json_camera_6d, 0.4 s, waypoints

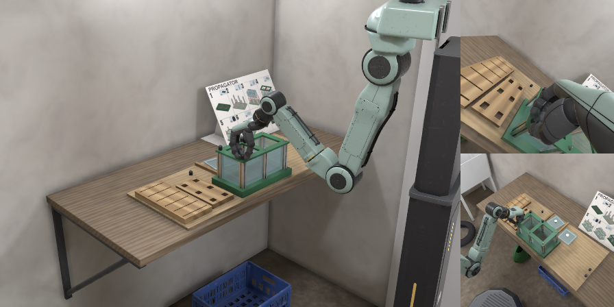R 49 5 2108, 1 91 42, -70 -30 65, 16, tips 19 40 148, 32 76 149, 7 73 149, -13 51 67. Base. Camera 1913, 0 -91 -41
{"arm": {"position": [0.049, 0.005, 2.108], "rotation": [-0.711, 0.303, -0.634, -0.703, -0.297, 0.647], "gripper": 0.016, "thumb": [0.019, 0.040, 0.148], "index": [0.032, 0.076, 0.149], "middle": [0.007, 0.073, 0.149], "ring": [-0.013, 0.051, 0.067]}, "base": [0.000, 0.000, 0.000]}

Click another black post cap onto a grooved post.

{"arm": {"position": [0.049, 0.000, 2.106], "rotation": [-0.711, 0.303, -0.634, -0.703, -0.297, 0.646], "gripper": 0.016, "thumb": [0.019, 0.039, 0.148], "index": [0.031, 0.074, 0.149], "middle": [0.008, 0.073, 0.149], "ring": [-0.013, 0.048, 0.077]}, "base": [0.000, 0.000, 0.000]}
